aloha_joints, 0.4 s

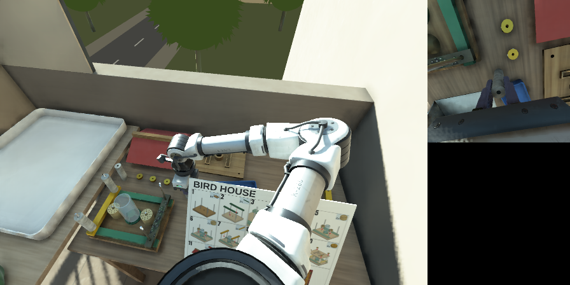R joints 38 94 -111 120 -98 69 -1, 619 138 67, 0 1 -100, 100 -10 0, 23. Torso joints 667. Base. Camera 250 7 718, 68 6 -73, 9 -100 0
[0.659, 1.636, -1.940, 2.101, -1.706, 1.211, -0.017, 0.20, 0.667, 0.000, 0.000, 0.000]

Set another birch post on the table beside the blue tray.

[0.659, 1.636, -1.939, 2.101, -1.706, 1.211, -0.016, 0.40, 0.667, 0.000, 0.000, 0.000]
